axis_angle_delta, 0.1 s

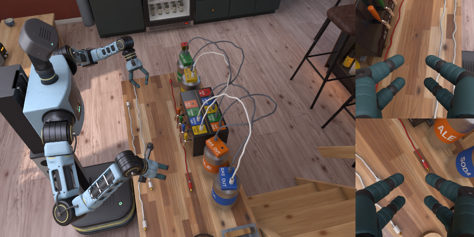R 415 -379 225, 45 25 -86, 79 -56 25, 28, tips 19 -22 132, 19 22 131, -19 22 131, -19 -22 131. L 414 159 201, 21 -65 -73, -98 -13 -16, 27, tips 18 22 131, 19 -22 131, -19 -22 131, -19 22 131. Base. Camera 399 -929 1206, 11 63 -77, 98 -21 -3

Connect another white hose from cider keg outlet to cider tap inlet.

right position: -2.7 3.1 -4.4; rotation: -0.39 0.54 0.75 14.0; gripper: 2.8; index: 0.0 0.0 0.0; middle: 0.0 0.1 0.0; ring: 0.0 0.0 0.0
left position: -1.9 7.4 -3.6; rotation: 0.97 0.21 -0.16 12.4; gripper: 2.7; thumb: 0.0 0.0 0.0; index: 0.0 0.0 0.0; middle: 0.0 0.0 0.0; ring: 0.0 0.1 0.0
